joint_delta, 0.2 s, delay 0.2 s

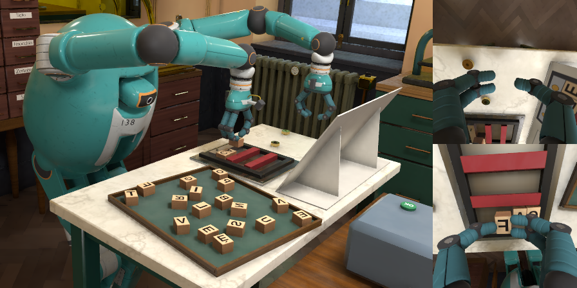R joints 123 31 -88 89 -77 79 0, 461 58 58, 1 -1 -100, -13 -99 1, 20, tips 0 -21 130, 12 16 131, -12 16 130. L joints 116 73 -95 78 -73 82 20, 581 340 80, 0 0 -100, 99 -13 -1, 28, tips 0 23 130, 12 -22 131, -12 -22 131. Torso joints 415. Base. Camera 1077 -1113 523, -47 81 -34, 85 52 6

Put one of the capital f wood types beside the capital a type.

R495503497507495495502485t500510495i500491496m500493496 L500500500500500500500499t500501500i500500500m500500500 B500500500
